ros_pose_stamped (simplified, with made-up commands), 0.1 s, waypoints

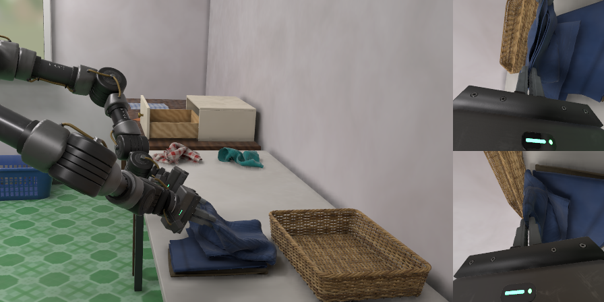R 706 -87 146, 85 27 -44, -46 0 -89, 5. L 703 42 146, 85 -28 -44, -46 0 -89, 5. Base. Camera 458 -1363 666, 21 95 -24, 98 -20 6
right_pose: {position: {x: 0.7062, y: -0.0872, z: 0.1461}, orientation: {x: -0.649, y: 0.547, z: -0.282, w: 0.447}}
right_gripper: {position: 0.0049}
left_pose: {position: {x: 0.7031, y: 0.0416, z: 0.1461}, orientation: {x: -0.546, y: 0.648, z: -0.450, w: 0.280}}
left_gripper: {position: 0.0054}
base: {forward: 0.0000, left: 0.0000, turn_left: 0.000}

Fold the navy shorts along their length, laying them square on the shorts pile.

right_pose: {position: {x: 0.6899, y: -0.0869, z: 0.1281}, orientation: {x: -0.640, y: 0.532, z: -0.300, w: 0.466}}
right_gripper: {position: 0.0044}
left_pose: {position: {x: 0.6868, y: 0.0408, z: 0.1286}, orientation: {x: -0.533, y: 0.639, z: -0.466, w: 0.302}}
left_gripper: {position: 0.0049}
base: {forward: 0.0005, left: 0.0000, turn_left: 0.000}
